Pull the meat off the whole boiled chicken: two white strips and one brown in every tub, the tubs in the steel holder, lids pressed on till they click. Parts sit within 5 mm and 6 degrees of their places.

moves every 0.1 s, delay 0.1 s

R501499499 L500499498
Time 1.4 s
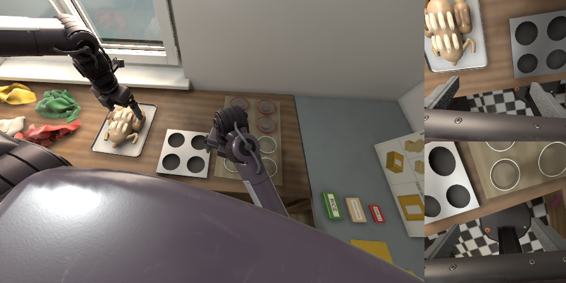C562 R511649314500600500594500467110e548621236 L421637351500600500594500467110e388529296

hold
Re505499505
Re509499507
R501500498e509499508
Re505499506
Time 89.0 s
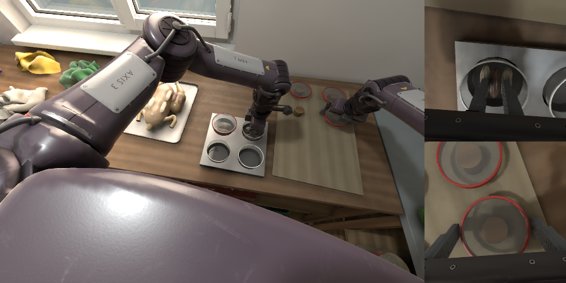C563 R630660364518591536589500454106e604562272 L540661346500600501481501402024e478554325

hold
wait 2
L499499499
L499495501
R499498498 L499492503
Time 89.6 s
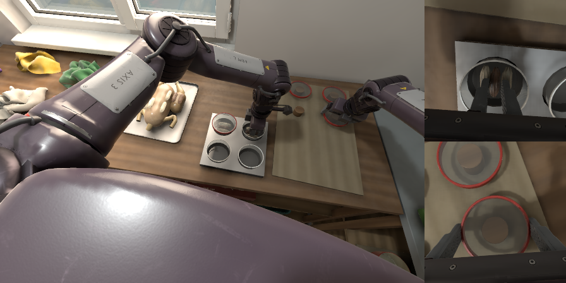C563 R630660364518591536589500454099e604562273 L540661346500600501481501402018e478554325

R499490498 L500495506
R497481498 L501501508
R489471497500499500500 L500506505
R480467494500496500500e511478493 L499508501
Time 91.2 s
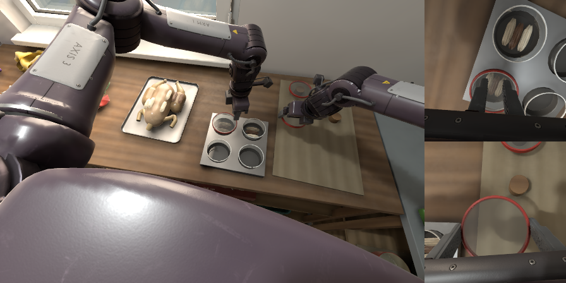C563 R575645353503591541600500493099e611548268 L518643354501600500514500401022e454543331

R452497489500490500500e487500515 L441495511499475500500
R453498489500489500500e486501514 L441496511498475500500
R453499490500489500500e484501516 L441495511499475499500
R456501491500490501500 L441495511499476500500
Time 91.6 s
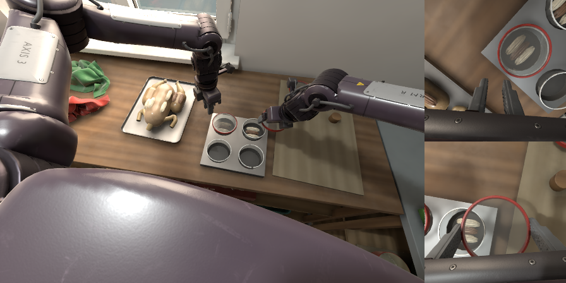C563 R555644348497591541600500509099e606547273 L493641359502600499550498413022e430542329

R468506496500493501500 L441495511499476500500
R484511501 L441495511499475500500
R495507502 L442494511499475500500e466500481
R500502499500500500500 L444494511499475500500e472500482
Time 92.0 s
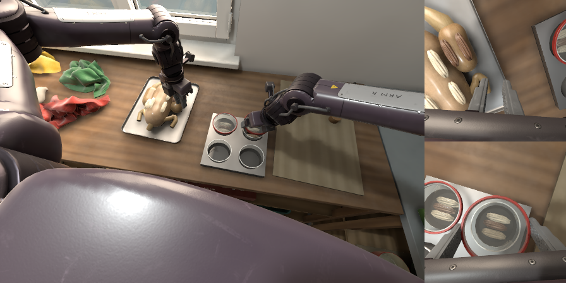C563 R541648347492591540598500519099e600551278 L463639365504600498581496442022e407543318

L446495510499476500500e476501483
L451497508499478500500e482501486
L466500506500485500500e490503492
L481504503500493500500e497503498
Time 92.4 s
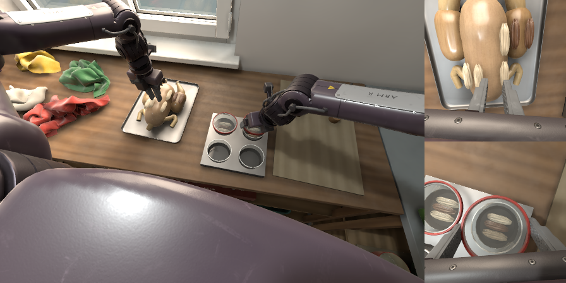C563 R541648347492591540598500519099e600550278 L443638369505600499595494470022e399543312

L492503501500497501500
L499500500
hold
hold
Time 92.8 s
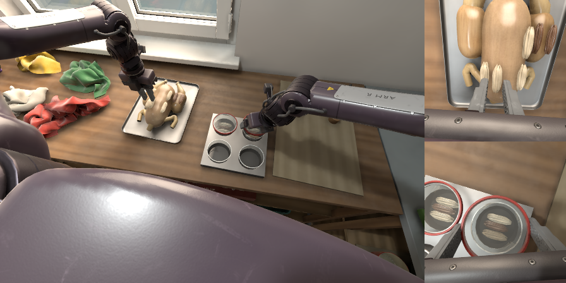C563 R541649347492591540598500519099e600551278 L438640370505600499597495477022e398545311

hold
hold
L501499498
R502499499 L502499498
hold
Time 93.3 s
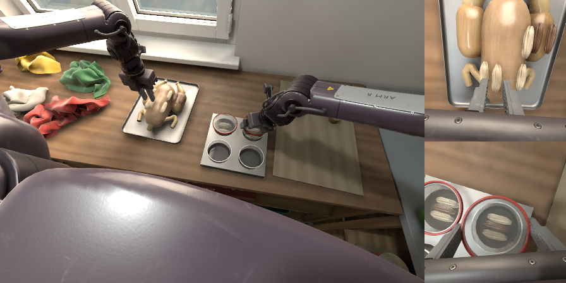C563 R541649347492591540598500519099e600551278 L438640370505600499597495477022e398545311

hold
hold
R500505499
R500510500
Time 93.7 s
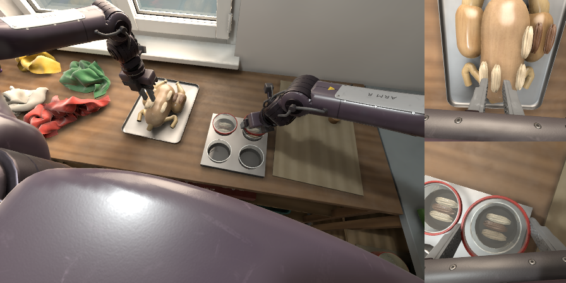C563 R541649347492591540598500519099e600551278 L438640370505600499597495477022e398545311

R500513500
R500512499
R500509498
R501506499 L501498498
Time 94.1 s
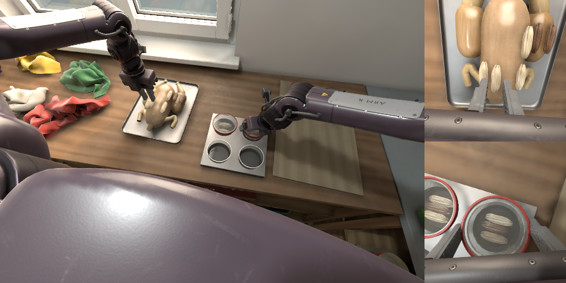C563 R541655347492591540598500519099e599555279 L438640370505600499597495477022e398545311

R501505499
R500504499
R500504499
R501503499
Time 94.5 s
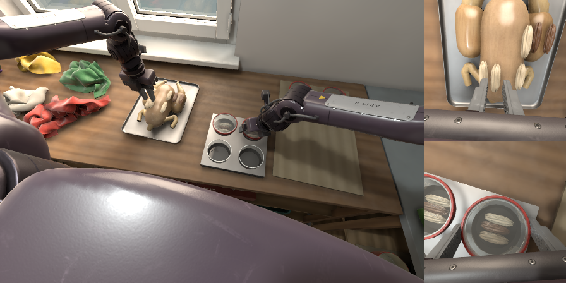C563 R541657348492591540598500519099e599556279 L438640370505600499597495477022e398545311

R501503498
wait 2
R501505498
R501508498
R501511498e494504504
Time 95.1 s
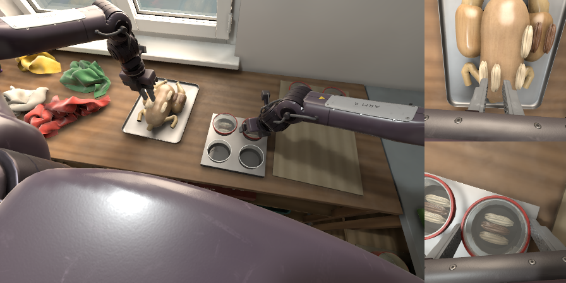C562 R541657348492591540598500519099e599557279 L438640370505600499597495477022e398545312

R501513498
R501513498
R501512498
R501507498
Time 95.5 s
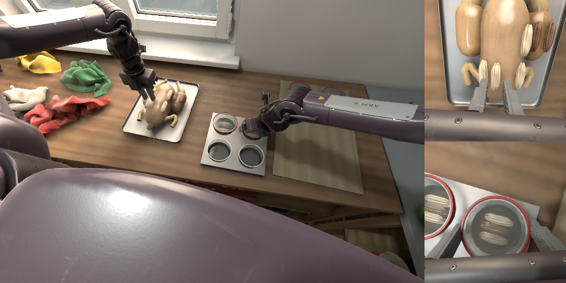C562 R541657349492591541598500519099e599555281 L438639371505600499597495477022e398545313

R501502498
R501497498
R501492498
hold
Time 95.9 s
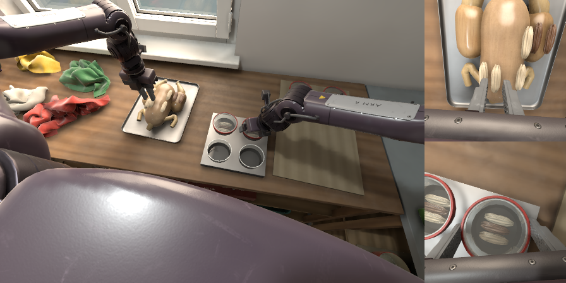C563 R541656347492591540598500519099e599555279 L438639370505600499597495477022e398545311

R500495498
hold
hold
R501503499 L501505499
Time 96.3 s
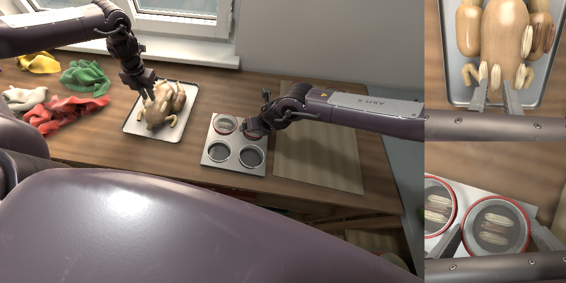C563 R541654347492591540598500519099e599554279 L438639370505600499597495477022e398545311

R501506499500500500511 L502510499
R501507499 L502512499
R500505499 L502510499
R500503499 L501508498
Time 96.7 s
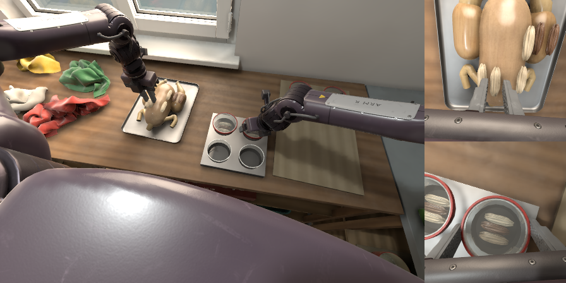C563 R541657347492591540598500519109e598556279 L439643370505600499597495477022e399546312

L500504498500499500487
L500502499
hold
hold
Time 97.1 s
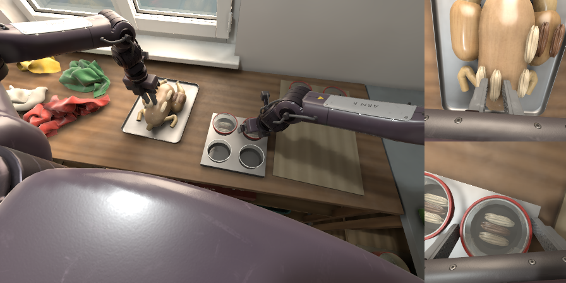C563 R541657347492591540598500519110e598556279 L439645370505600499597495478022e399547313

L501499498
hold
R501498498
R501491498
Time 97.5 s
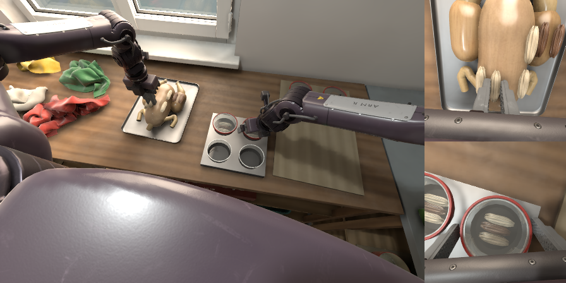C563 R541657347492591540598500519110e598556279 L439645370505600499597495478014e399547312

R501482499e500488501
R501468498 L501496498
R506458497500501500500 L501492498
R526465492499506500500 L501484498
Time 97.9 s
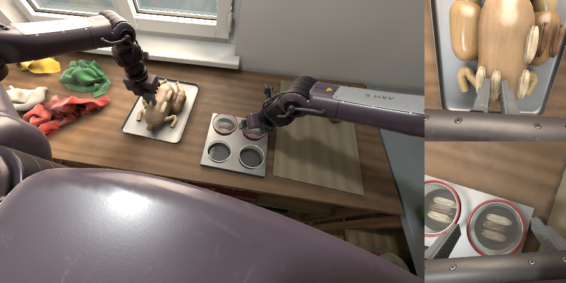C563 R542645347492591540598500518110e601549277 L439644370505600499597495478014e399547312

R547480487498511500500e524488478 L504479496501502500500
R558492484498514501500e527492473 L515481489500509499500e502492501
R561496483498515501500e527496469 L526486480499517499500
R562498484498515501500e524497469 L535494474498523499500
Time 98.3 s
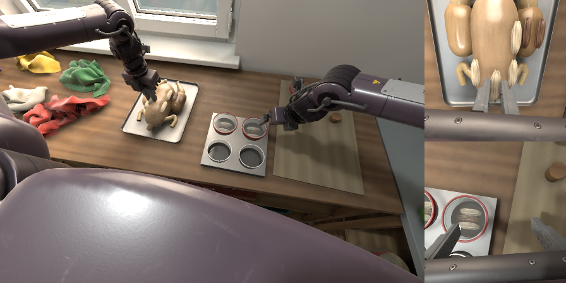C563 R562639342498592539600501502110e610545269 L443638367506600498595494469014e398545311

R561499483498515501500e521499470 L538500471498525499500
R561498483498515500500e518499471 L539501471498526499500
R561497483498515500500e515499472 L539502470498526499500
R561497483498515501500e513499473 L539503469498526499500
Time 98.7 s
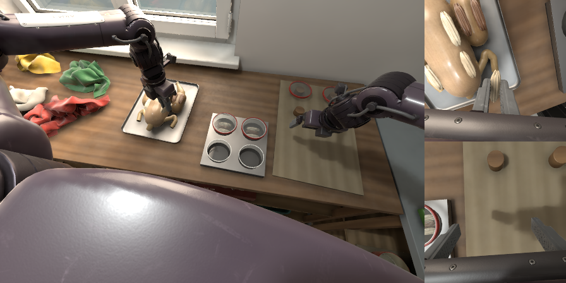C563 R591638335507593535597502476110e622543251 L461637354505600493573491432014e403543316

R562498482498514501500e511499474 L539504470498526499500
R561498482498514500500 L540505470498526499500
R561498483498515500500 L540506470498526498500
R560497483498515500500 L539506471498526498500
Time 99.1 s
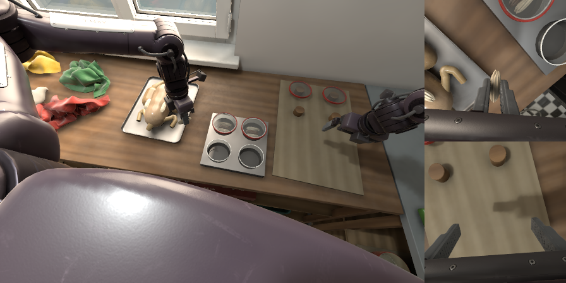C562 R618638328513595530589502455110e626544240 L479640341503599488540488409014e414543323

R560497483498515500500 L537506471498525499500e537498516
R560497483498515500500 L538506471498525499500
R559497483498515501500e500498499 L538507471498526499500
R556498483498514501500 L534508473498525499500
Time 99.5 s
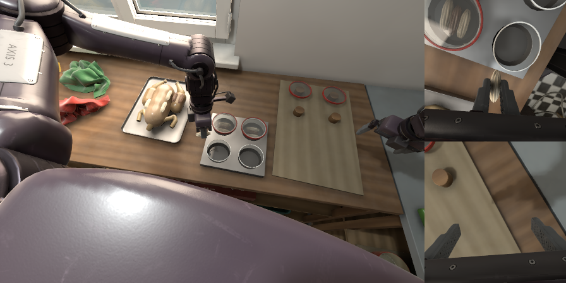C562 R645637321517596523577501436110e627544235 L496643328499599485502485401014e430543329

R550498486498513500500 L528509477498523498500
R535502490499509499500 L518511484499514498500
R519503496500504499500 L508512490
R506502498 L501508496
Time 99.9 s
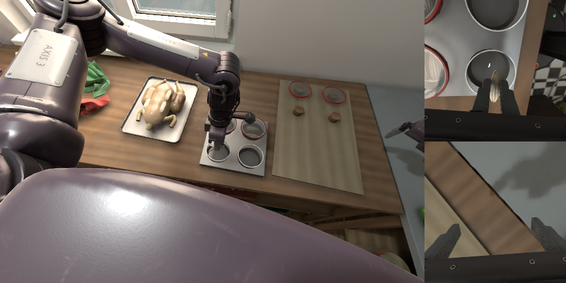C562 R661638316520596519568501426110e626545236 L505648321497599484480483403014e440546331

R500499499
hold
L499499499
hold
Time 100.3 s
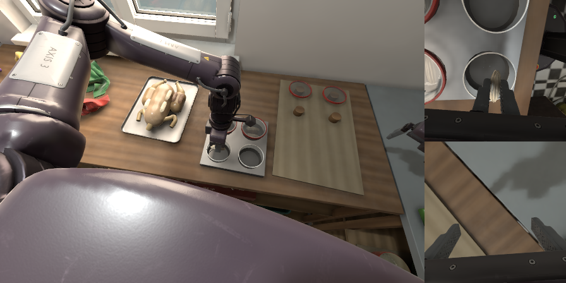C562 R662638316520596519568500426110e627545236 L505649321497599484481483403014e441546331

hold
R498499500 L498500500
R497499500
L498500500
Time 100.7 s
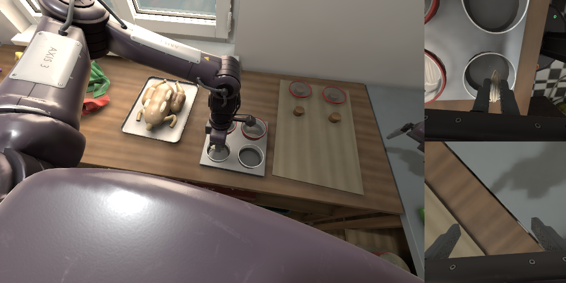C562 R662638317520596519568500426110e627545236 L505649321497599484481483403014e441546331

R498498499500501500500
hold
hold
L498504498
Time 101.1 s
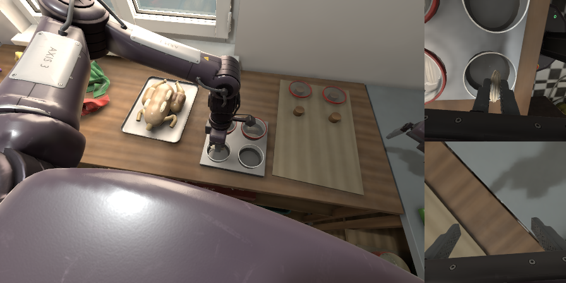C562 R662638317520596519567500426110e627545236 L505649321497599484481483403014e441546331

L498511496
L498518494e507508501
L498522494500500500500
L498521495
